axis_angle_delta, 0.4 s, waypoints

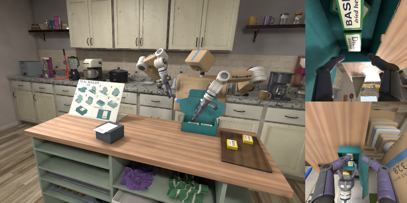R 335 -196 207, 0 34 -94, -100 0 0, 25, tips 0 -21 146, 0 21 146. L 382 -15 92, 0 -46 -89, 100 1 0, 57, tips 0 37 146, 0 -37 146. Base. Camera 1430 27 468, -92 -29 -27, -31 95 3

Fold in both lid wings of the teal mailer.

right position: -1.0 3.6 1.6; rotation: -0.95 -0.31 -0.10 4.5; gripper: 2.6; thumb: 0.0 -0.1 0.0; index: 0.0 0.0 0.0
left position: 1.4 8.2 6.2; rotation: 0.96 -0.26 0.02 4.6; gripper: 3.1; thumb: 0.0 -1.5 -0.2; index: 0.0 1.7 -0.2
base: 0.0 0.0 0.0
